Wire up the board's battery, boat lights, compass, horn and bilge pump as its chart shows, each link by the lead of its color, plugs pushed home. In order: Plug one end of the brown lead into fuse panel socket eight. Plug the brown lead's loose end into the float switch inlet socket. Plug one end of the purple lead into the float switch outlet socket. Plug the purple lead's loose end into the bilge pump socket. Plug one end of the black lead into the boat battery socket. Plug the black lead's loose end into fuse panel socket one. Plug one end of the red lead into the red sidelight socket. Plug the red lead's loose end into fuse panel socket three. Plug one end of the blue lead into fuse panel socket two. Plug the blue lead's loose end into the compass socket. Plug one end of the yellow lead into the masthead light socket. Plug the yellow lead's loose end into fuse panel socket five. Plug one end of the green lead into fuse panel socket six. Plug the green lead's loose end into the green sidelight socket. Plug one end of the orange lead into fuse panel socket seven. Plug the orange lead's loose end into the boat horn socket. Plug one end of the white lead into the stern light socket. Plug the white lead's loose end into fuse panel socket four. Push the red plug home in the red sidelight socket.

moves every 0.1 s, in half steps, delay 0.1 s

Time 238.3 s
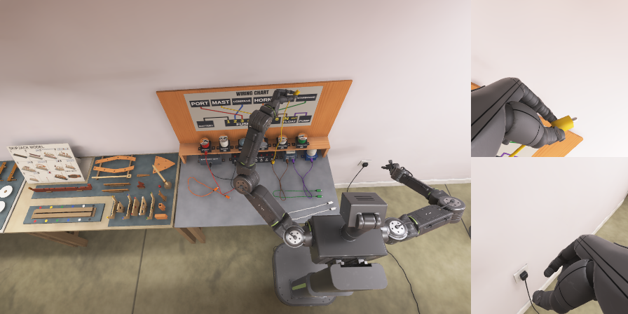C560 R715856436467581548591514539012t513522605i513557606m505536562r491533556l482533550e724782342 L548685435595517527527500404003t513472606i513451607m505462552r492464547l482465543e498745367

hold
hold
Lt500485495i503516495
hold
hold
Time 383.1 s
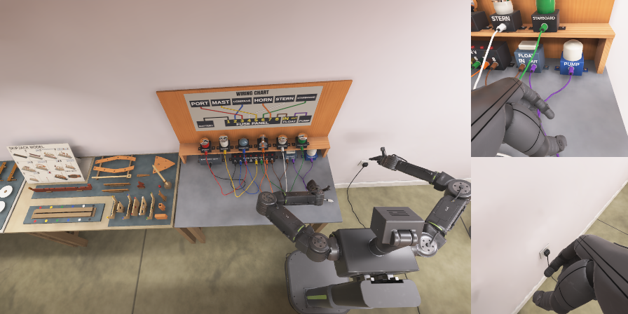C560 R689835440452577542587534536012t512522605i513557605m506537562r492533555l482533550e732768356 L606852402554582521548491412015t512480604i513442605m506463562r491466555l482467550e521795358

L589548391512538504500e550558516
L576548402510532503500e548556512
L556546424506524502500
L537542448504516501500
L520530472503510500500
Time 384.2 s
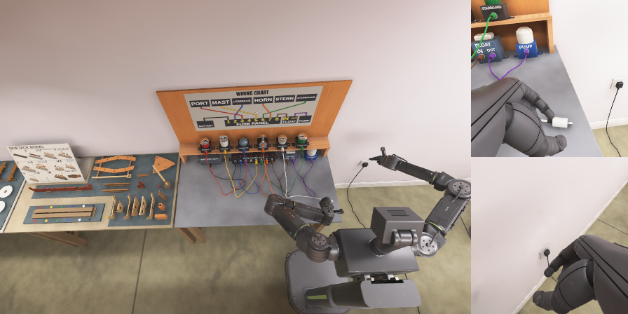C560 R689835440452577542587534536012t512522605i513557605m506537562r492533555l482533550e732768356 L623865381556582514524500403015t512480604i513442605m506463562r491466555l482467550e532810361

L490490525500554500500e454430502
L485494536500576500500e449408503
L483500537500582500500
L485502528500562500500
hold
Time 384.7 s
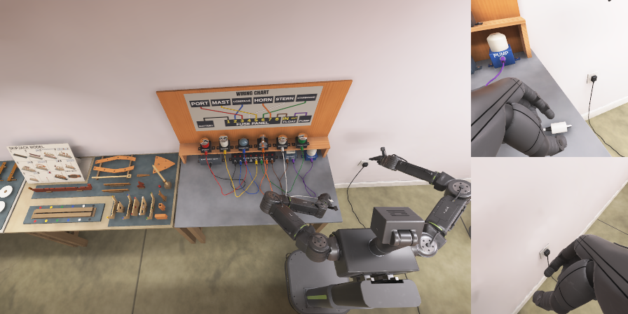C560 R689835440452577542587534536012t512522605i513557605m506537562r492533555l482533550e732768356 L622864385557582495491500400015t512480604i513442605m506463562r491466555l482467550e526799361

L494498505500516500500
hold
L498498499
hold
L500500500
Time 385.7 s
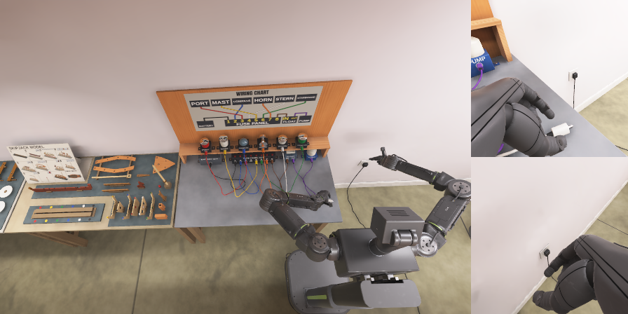C560 R689835440452577542587534536012t512522605i513557605m506537562r492533555l482533550e732768356 L623867388555582485474500403015t512480604i513442605m506463562r491466555l482467550e526796363

L515554513
L507548507
L503536502e513526499
L500522500e507514500
Le504506501
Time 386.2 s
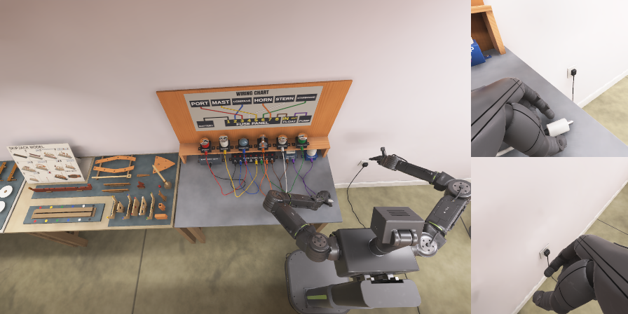C560 R689835440452577542587534536012t512522605i513557605m506537562r492533555l482533550e732768356 L625876391555582484473500404015t512480604i513442605m506463562r491466555l482467550e531803363

hold
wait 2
Lt500498500i500502500
Lt500496500i500504500
hold
Lt500496500i500504500
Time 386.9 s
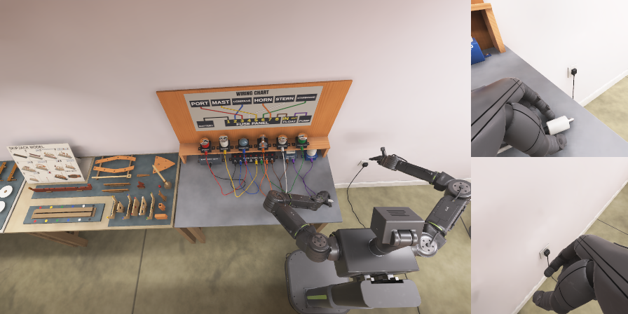C560 R689835440452577542587534536012t512522605i513557605m506537562r492533555l482533550e732768356 L625877391555582485473500404012t513478604i513444605m506463562r491466555l482467550e531803363

Lt499496500i500504500
Li500504500
Lt499496500i500504500
Lt499496500i500505500
Lt499498499i500502499
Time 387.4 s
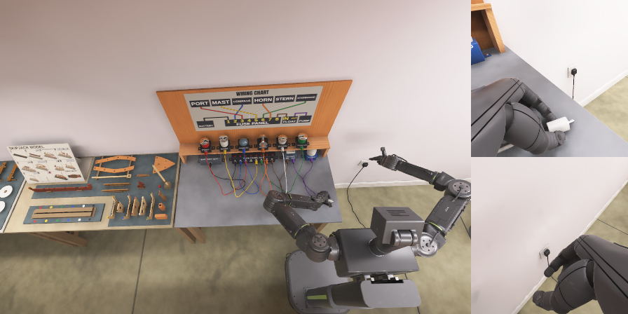C560 R689835440452577542587534536012t512522605i513557605m506537562r492533555l482533550e732768356 L625877391555582485473500404006t513474605i513449606m506463562r491466555l482467550e531803363

Lt500493498i501506498m500500499r500500499l500500499
Lt501489496i502510496m500500497r500500497l501500498
Lt500491498i501507498
Lt499495499i500503499m500500497l501500498
L500498497m500500497r500500498l500500498
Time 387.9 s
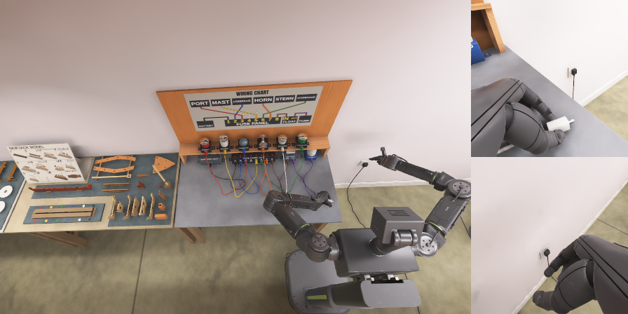C560 R689835440452577542587534536012t512522605i513557605m506537562r492533555l482533550e732768356 L625877391555582485473500404004t513473604i513450605m506463559r491466553l482467548e531803363

Lt500496499r500500498l500500498
Lm500500498
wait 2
L486480500500498500500
L467460501500494500500
L430452502498484499500e442456474
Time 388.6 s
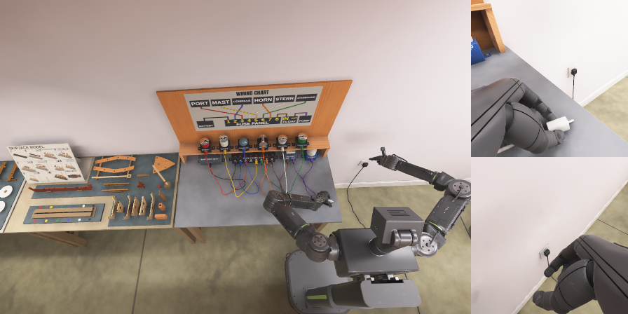C560 R689835440452577542587534536012t512522605i513557605m506537562r492533555l482533550e732768356 L625877391555582485474500404005t513473604i513450605m506463556r492466551l482467546e531803363

L397456503497474500500
L366462503494464501500t500494498i501506498r500499499l500499499
L348466503494458501500t500493498i501507498m500500499
L338470503493454500500t500492498i501508498m500500498r500499498l500499498e406460401
L337472502493450500500t501491497i501509497r500499498e415458398
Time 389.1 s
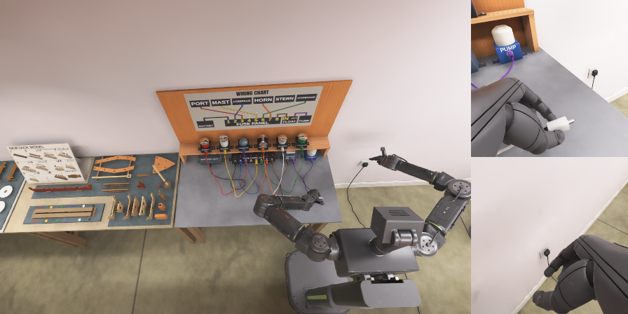C560 R689835440452577542587535536012t512522605i513557605m506537562r492533555l482533550e732768356 L606869392556582493491498400004t513473604i513450605m506463556r492466550l482466546e516795354

L336472504493446500500t502490497m500500498l500499498e426458396
L334472506493442500500t502489496i502510496r500499498
L334472506491436499500
L336474507490428497500m500499499
L345478508488420496500
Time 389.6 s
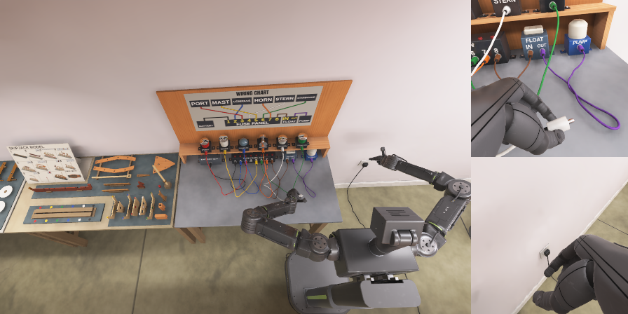C560 R689835440452577542587534536012t512522605i513557605m506537562r492533555l482533550e732768356 L573863394556582510527493404004t513473604i514451605m506463554r492464548l482465543e501787333

L357482512488414496500
L381486512489416495500
L407490510491424496500
L435494508493438495500e501496506
L455496505495452497500e504498512
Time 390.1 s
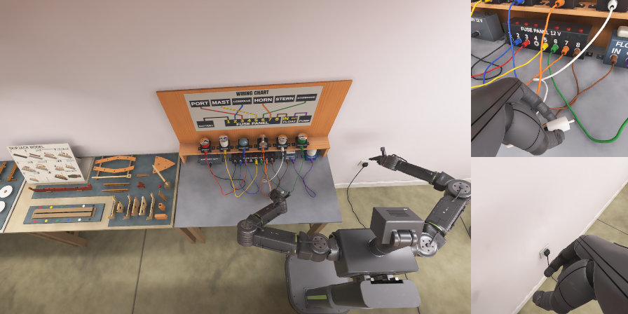C560 R689835440452577542587534536012t512522605i513557605m506537562r492533555l482533550e732768356 L547860397548582532572484432004t513473604i514451605m506462553r492464547l482465543e496785320

L473498503498470499500e504496515
Lt501491498i501507498r500499499
Lt501495499i500504499r500499500
Lt501496499i500503499m500501501r500500501
Lm500501502r500501502l501500501
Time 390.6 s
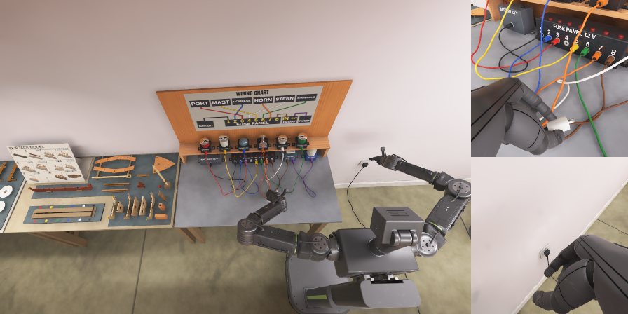C560 R688835440452577542587534536012t512522605i513557605m506537562r492533555l482533550e732768356 L541859399542582540584482449005t513473604i514450605m506462553r492464547l482465543e496784322

hold
Lm500500502l500501502 B501500500
B508500500
B520500500
B530499500
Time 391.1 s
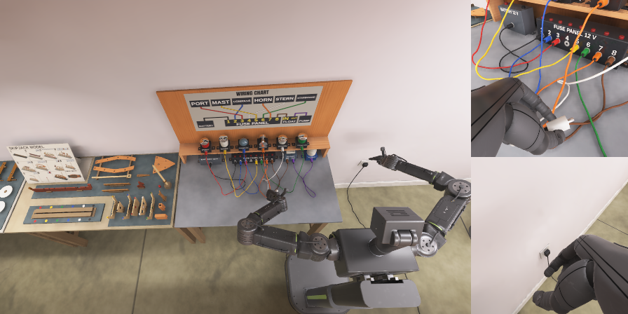C560 R689835441452577542587534536012t512522605i513557605m506537562r492533555l482533550e732768357 L541859399541582540584482449005t514473604i513450605m506463555r492465549l482466545e496784323

B532499500
L501502506 B524500500
B511500500
hold
hold
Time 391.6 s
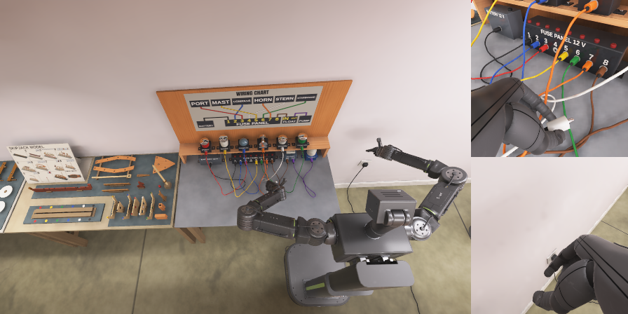C560 R688836456452577542587535535012t512522605i513557605m506537562r492533555l482533550e732768370 L541860414541582539584482449005t514473604i513450605m506463556r492465549l482466545e496784335

hold
hold
hold
hold
hold
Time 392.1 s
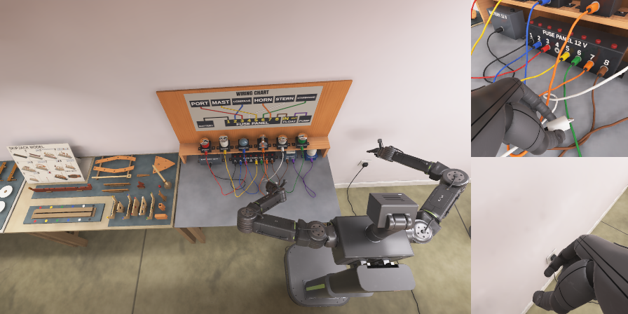C560 R689835454452577542587534535012t512522605i513557605m506537562r492533555l482533550e732768370 L541860412541582540584482449005t514473604i513450605m506463556r492465549l482466545e497784335

hold
hold
hold
hold
hold
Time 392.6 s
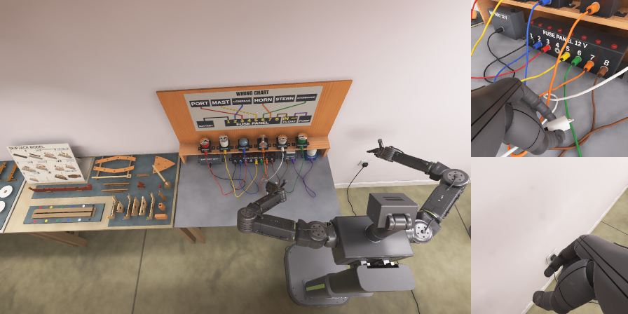C560 R689835453452577542587534536012t512522605i513557605m506537562r492533555l482533550e732768370 L541859412541582540584482449005t514473604i513450605m506463556r492465549l482466545e496784335

L498496496500498500500
L483482496500492500500
L461464497500482497500
L434448503498470496500
L410442513496460495500
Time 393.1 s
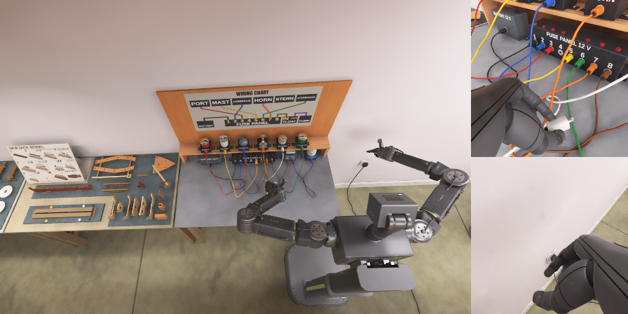C560 R689835453452577542587534536012t512522605i513557605m506537562r492533555l482533550e732768370 L538857412540582541586482453005t514473604i513450605m506463556r492465549l482466545e496783333

L393460540496452495500
L386486564497448493500
L390522589497450493500t500495499i501505499
L405548604499456494500t500493498i501506498l501499499e529512601
L418568613498462496500t500492498i501508498m500500499r500500499e542520620
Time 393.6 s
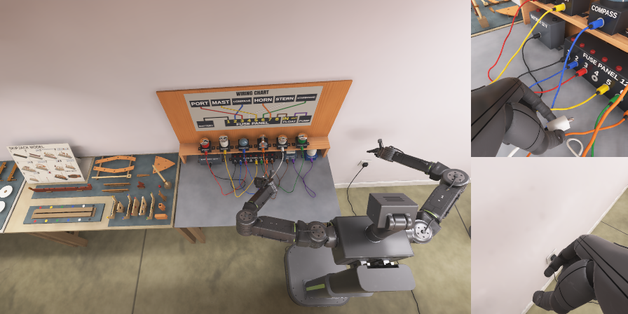C560 R689835453452577542587534536012t512522605i513557605m506537562r492533555l482533550e732768370 L518852421530581550595477481005t514473604i513450605m506463556r492465549l482466545e496782333

L429576614500468497500t500491497i501509497m500500498l500499498e553530626
L450578609501476498500t500490497i501510497r500499498e563540623
L470572599t501489497m500500498
L487556584502492501500t501489497i502511496
L495538565
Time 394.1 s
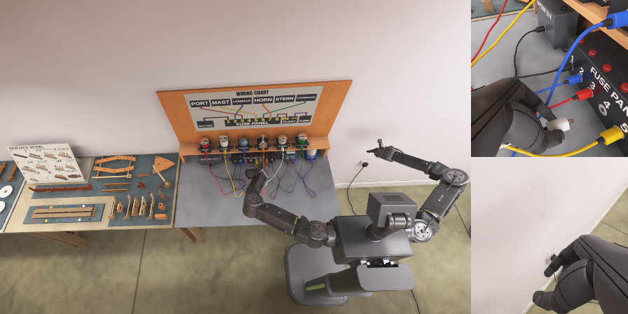C560 R688835453452577542587534536012t512522605i513557605m506537562r492533555l482533550e732768370 L505866443522581554596473501004t513473604i513450605m506462554r492464547l482465543e505787355

L500522542
hold
L503502507
Lt500492498i501507498
Lt500495499i501504499m499500501r500500501
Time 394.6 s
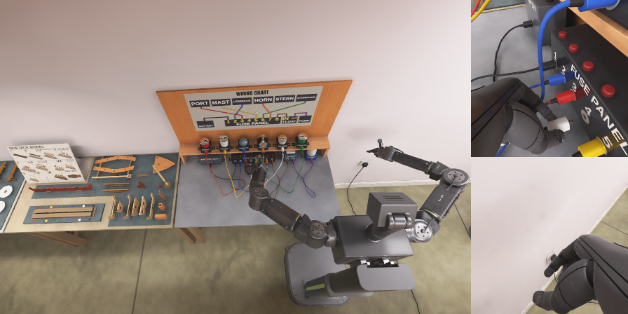C560 R689835453452577542587534536012t512522605i513557605m506537562r492533555l482533550e732768369 L504871452521581555596474502004t513473604i513451605m506462553r492464547l481465543e512791363

Lm499500502r500501501l501500501
Lr500501502l501501502
Li500505499m500500502
hold
L500500500
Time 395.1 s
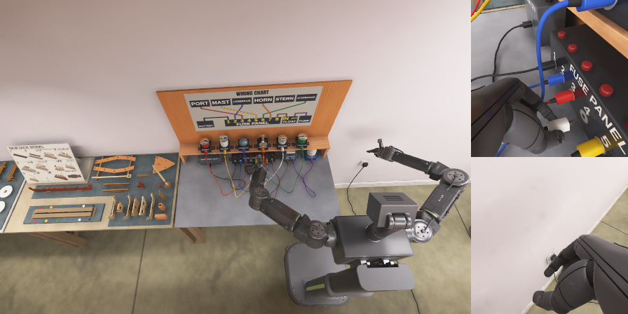C560 R689835453452577542587534536012t512522605i513557605m506537562r492533555l482533550e732768369 L504871452521581555597474502004t513473604i514450605m505463555r492465549l482466545e512791364

L500500507503494500500
L498502516504490501500t500494499i501507498
L499502519504490501500
L500502517
L502500514
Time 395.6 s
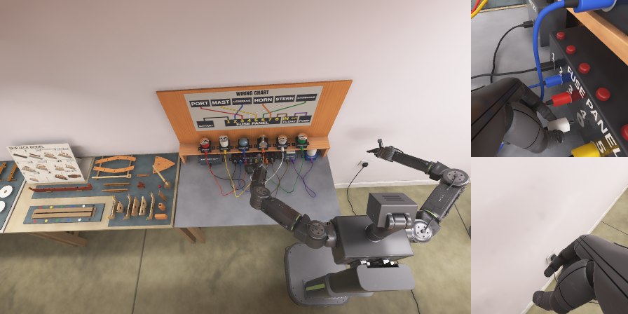C560 R689835453452577542587534536012t512522605i513557605m506537562r492533555l482533550e732768369 L504872454519580557596474505004t512473605i513450606m505463556r492465549l482466545e514793365

L501498513
hold
hold
Lt502492498i501508498
Lt502491497i501509497
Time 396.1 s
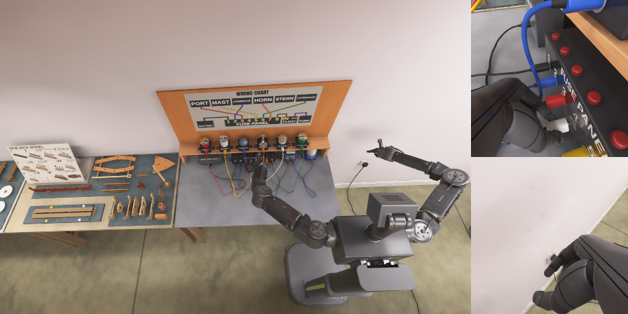C560 R688835453452577542587534536012t512522605i513557605m506537562r492533555l482533550e732768369 L504872456518580557596474506004t511473605i513450606m505463556r492465549l482466545e516794367

Lt502489497i502511497m500500499r500500499l500499499
Lt502488497i502512496m500500498r500499498
Lt503484495i503516494
L508496503t505475490i505525488
L511496505t505469485i506531483
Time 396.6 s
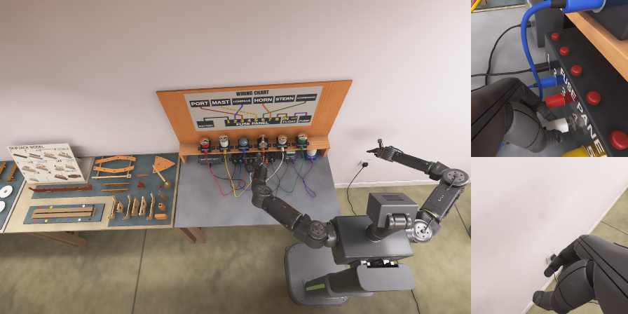C560 R688835453452577542587534536012t512522605i513557605m506537562r492533555l482533550e732768369 L504872456518580557596474506003t511472605i513450606m505463554r492464548l482465544e516794367

L516494509l500500499
L516494512m500500499
L515494513
L511496515i507532482
L504498515
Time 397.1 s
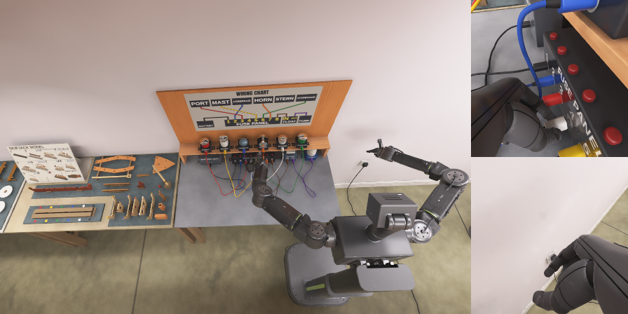C560 R688835453452577542587534536012t512522605i513557605m506537562r492533555l482533550e732768370 L505872457517580557596474507001t511470604i513450606m505463553r492464547l482465543e517794368

L500500514
hold
L505498513
hold
L511496512
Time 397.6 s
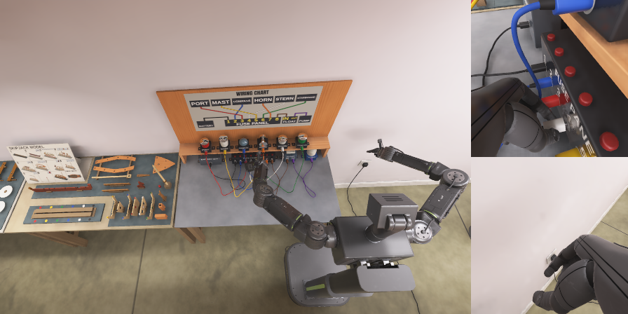C560 R688835453452577542587534536012t512522605i513557605m506537562r492533555l482533550e732768370 L504872458517580557596474507000t508469604i513450606m505463553r492464547l482465543e518795369

hold
hold
L514496512
L516494512
L517494510
L517494510
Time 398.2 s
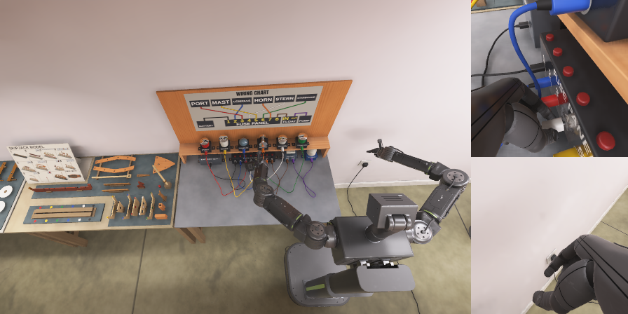C560 R688835453452577542587534536012t512522605i513557605m506537562r492533555l482533550e732768370 L504872459517580557596474507000t507468603i513449606m505463553r492464547l482465543e519795370

L515494510
L513496509
L510496510
hold
hold
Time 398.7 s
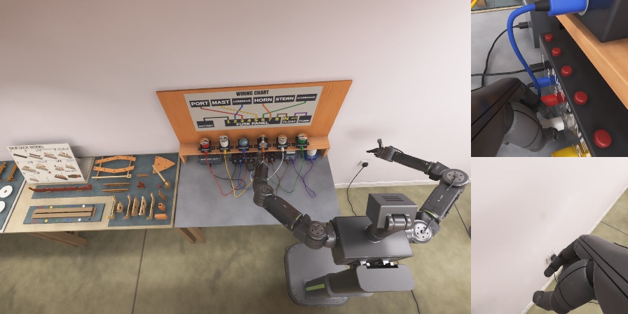C560 R688835453452577542587534536012t512522605i513557605m506537562r492533555l482533550e732768370 L505871459517580557596474507000t508467603i513448606m505463553r492464547l482465543e519794370

L508498506
hold
hold
hold
L503498502i507534482
L500498500t506481492i505526488m500500502r499501501l500500501
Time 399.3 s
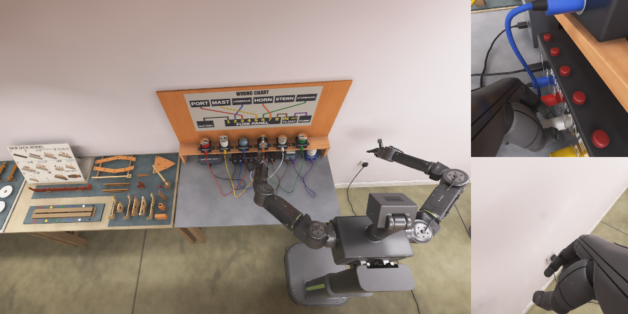C560 R688835453452577542587534536012t512522605i513557605m506537562r492533555l482533550e732768370 L505871459517580557596474507000t509467603i513448606m505463553r492464547l482465543e519795370

L498498499t505497498i502510496m500501503r500501504l501502503
L497498498t504509501i500497499m500501507r500501505l501502506
L496488492t504510501i500495499m500500505r500501504e492488494
L494474481t503509501i499494500m500500503e479478485
L491456457t501504501m500500502r500500502e458460466
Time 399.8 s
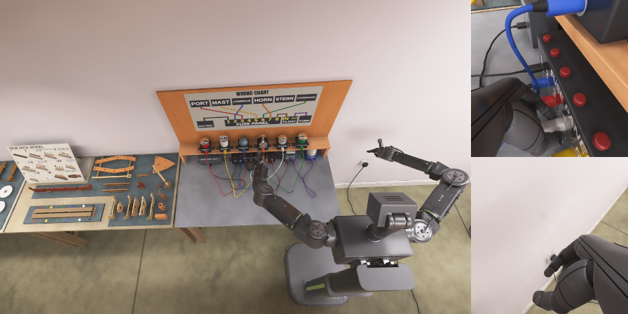C560 R689835454452577542587534535012t512522605i513557605m506537562r492533555l482533550e732768369 L504871459518580557596474506009t513476604i513445605m505463559r492466553l482467549e518794369

L489442436500504500500t500501500i500499500m500500502r500500502l500500501e439456440
L493428419500512503500e428450415
L499418408501520506500m500500502r500500501l500500501e425452398
L505410403503526507500e431452390
L507406400503528507500r500501501e438460380
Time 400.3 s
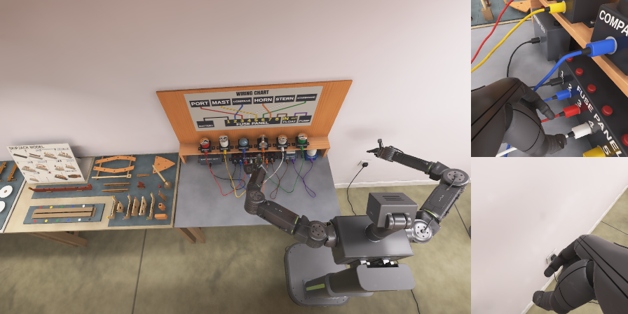C560 R688835453452577542587534536012t512522605i513557605m506537562r492533555l482533550e732768369 L503859446519580557597476500013t513478604i513443605m506464562r492466555l482467550e506786357

L510404399503530507500
L510406399501532508500
L510406399501532508500
L509406401501532508500
L509412408503530507500
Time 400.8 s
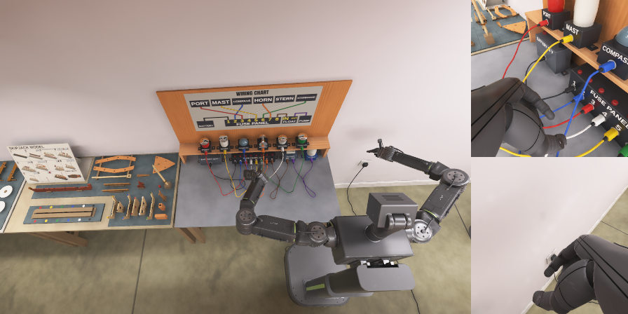C560 R688835453452577542587534536012t512522605i513557605m506537562r492533555l482533550e732768369 L504840427526580553596482481012t513478604i513443605m506464562r492467556l482467550e495779332

L508422420501528506500
L507438434501522506500
L506452450499516504500
L503470468500510503500
hold
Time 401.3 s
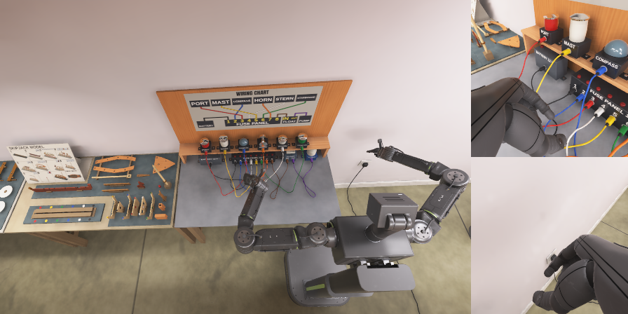C560 R688835453452577542587534536012t512522605i513557605m506537562r492533555l482533550e732768370 L505827413531581550593486466012t513478604i513443605m506464562r492467556l482467550e494780311

hold
L502496497
hold
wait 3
B500502500
B500510500
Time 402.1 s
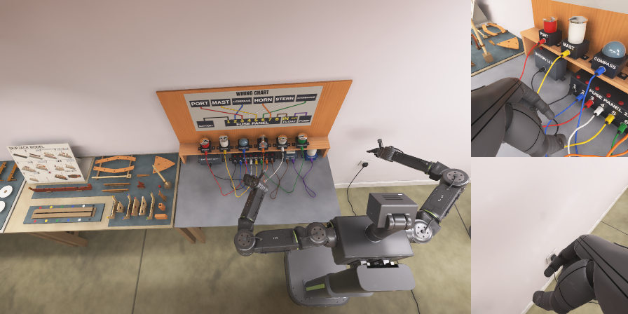C560 R688835453452577542587534536012t512522605i513557605m506537562r492533555l482533550e732768370 L506826412531581549592486464012t513478604i513443605m506464562r492467556l482467550e494780309

B500521500
B501532500
B501542500
B501550499
B501557499
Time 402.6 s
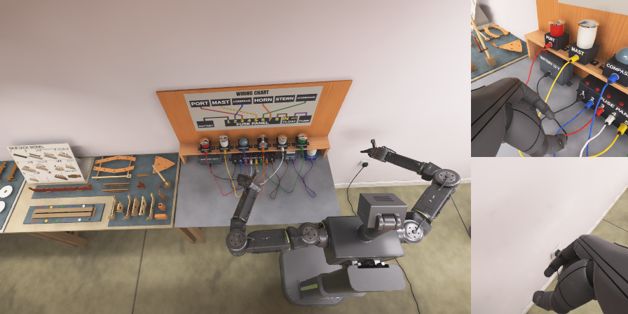C560 R676835453452577542587535536012t512522605i513557605m506537562r492533555l482533550e719768370 L494826412531581549592486464012t513478604i513443605m506464562r492467556l482467550e482780309

B501561500
B501563500
B501563499
B501562499
B501558500
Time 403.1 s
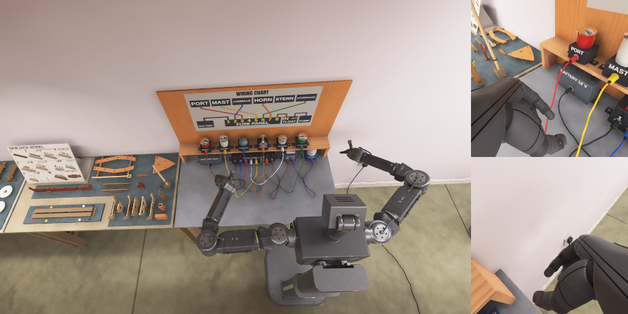C560 R645835453452577542587534535012t512522605i513557605m506537562r492533555l482533550e688768369 L462826412531581549592486464012t513478604i513443605m506464562r492467556l482467550e450780309

B501552500
B501544500
B500535500
B500525500
B500514500
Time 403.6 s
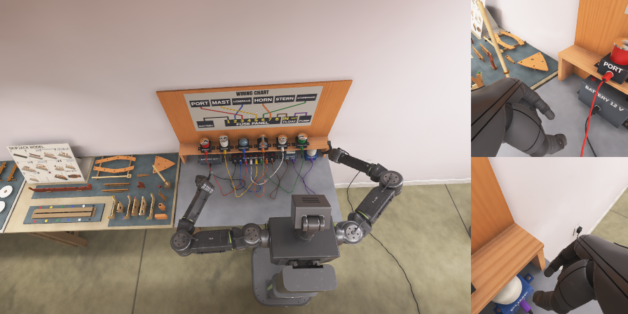C560 R618835453453577542587534535012t512522605i513557605m506537562r492533555l482533550e662768369 L435826412532581549592486464012t513478604i513443605m506464562r492467556l482467550e424780309

hold
hold
hold
hold
hold
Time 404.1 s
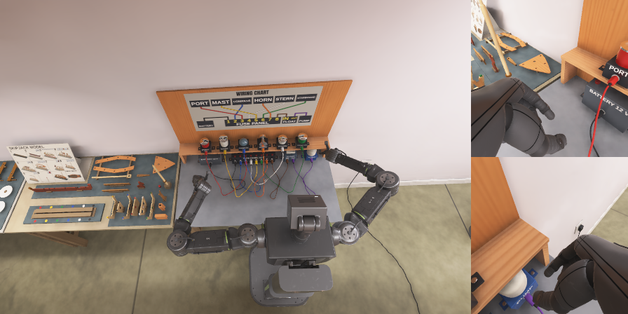C560 R616835453452577542587535535012t512522605i513557605m506537562r492533555l482533550e659768369 L433826412531581549592486464012t513478604i513443605m506464562r492467556l482467550e421780309

hold
hold
hold
hold
L503498500500502500500
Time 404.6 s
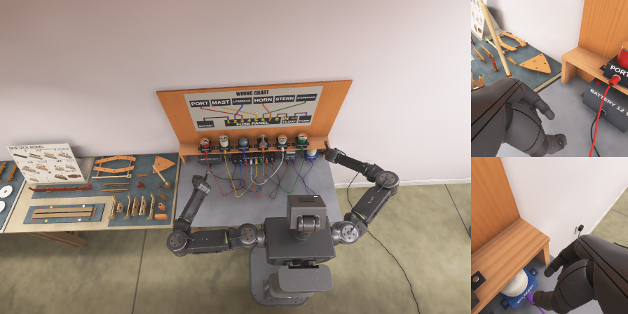C560 R615835453452577542587534535012t512522605i513557605m506537562r492533555l482533550e658768369 L432826412531581549592486464012t513478604i513443605m506464562r492467556l482467550e421780309

L507498500499506502500
L515496506498512506500
L526496511497520508500e496490519
Re496498502 L538496515496526509500e499484526
L551498519495534511500e497484532
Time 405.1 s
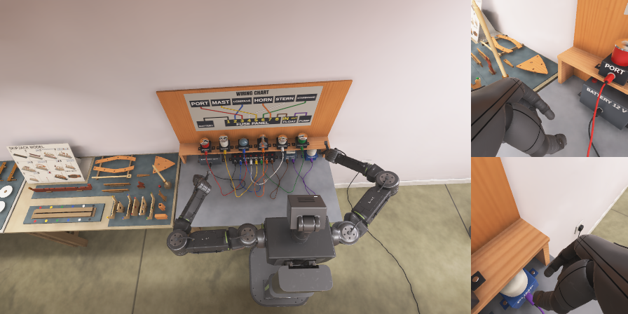C560 R615835453452577542587534535012t512522605i513557605m506537562r492533555l482533550e658768369 L434826413532582547591488459012t513478604i513443605m506464562r492467556l482467550e420779310

L564502521494542513500e498488538
L578506525495550511500
L589512523495554511500
L600518522497556508500
L605522518497558505500e503518548
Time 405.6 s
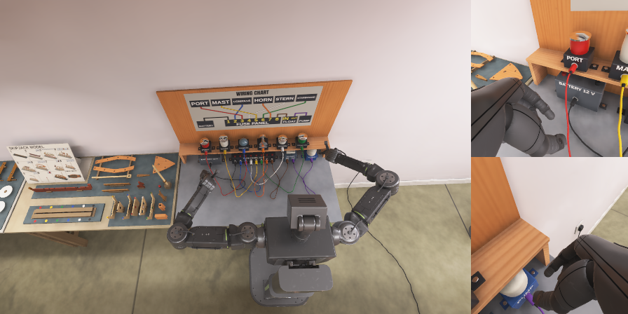C560 R615835453452577542587534535012t512522605i513557605m506537562r492533555l482533550e658767370 L447827417537587534576492436012t513478604i513443605m506464562r492467556l482467550e420777317

L607524512499558502500e504518547
L606524506501556498500
L599524499506552495500
L588524493507548493500
L574522489509542491500
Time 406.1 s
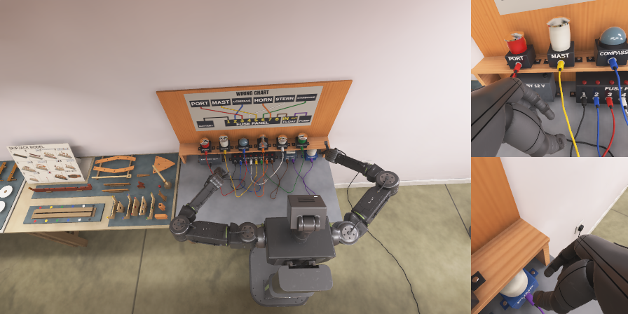C560 R615835453452577542587534535012t512522605i513557605m506537562r492533555l482533550e659768369 L468832419545587517547493412012t513478604i513443605m506464562r492467556l482467550e421780326

Re500500503 L561520487510534490500e509590491
L545518485510528490500e511600481
L532518483510522490500e512608469
L515520479510516490500e511606456
L499520477511510491500e510592448
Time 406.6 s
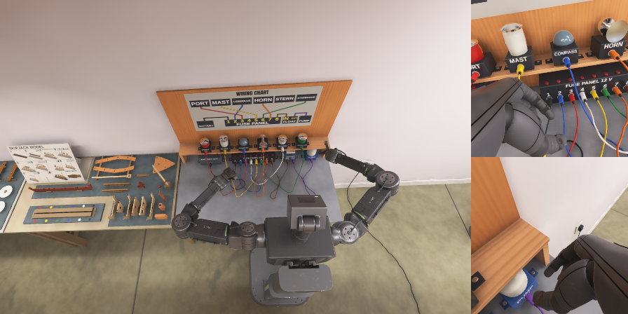C560 R616835453452577542587534535012t512522605i513557605m506537562r492533555l482533550e659768369 L481835418552585509524496403012t513478604i513443605m506464562r492467556l482467550e422785329

L485516477510506493500e509570450
L483510483
hold
hold
hold
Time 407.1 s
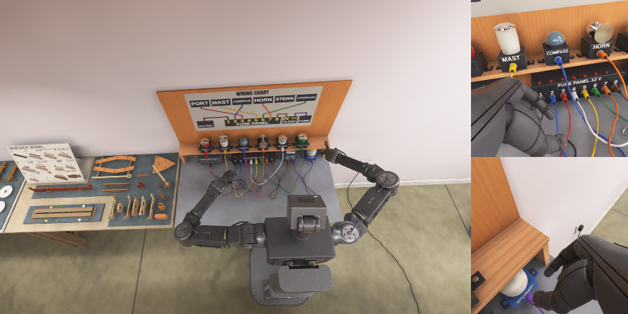C560 R615835453452577542587534535012t512522605i513557605m506537562r492533555l482533550e659768369 L481837415556582511519500402012t513478604i513443605m506464562r492467556l482467550e423796322

hold
hold
hold
hold
L482494512497488498500
L462488527492476497500
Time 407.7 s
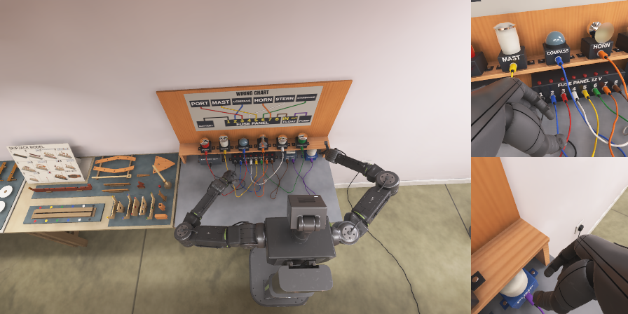C560 R615835453452577542587534535012t512522605i513557605m506537562r492533555l482533550e659768369 L481837416556582511519500402012t513478604i513443605m506464562r492467556l482467550e423797322

L435482547486460495500
L416478560481446492500
L399476571478434489500
L390476576476424485500
L384478577475420483500
